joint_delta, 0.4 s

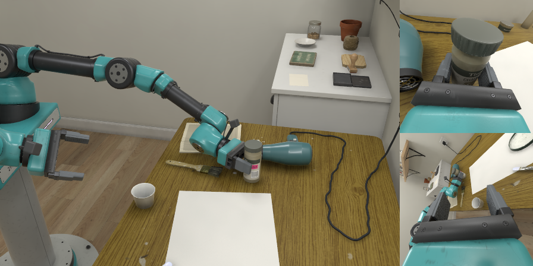R joints 37 16 118 104 44 70, 533 -433 278, 91 27 -31, 1 -77 -64, 76. L joints -9 90 33 127 24 26, 933 -124 62, 84 -52 -12, -53 -85 0, 52. Camera 879 -1127 758, -9 86 -51, 100 9 -3

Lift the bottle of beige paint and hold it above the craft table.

R467512465388511589487 L494468535515498487492
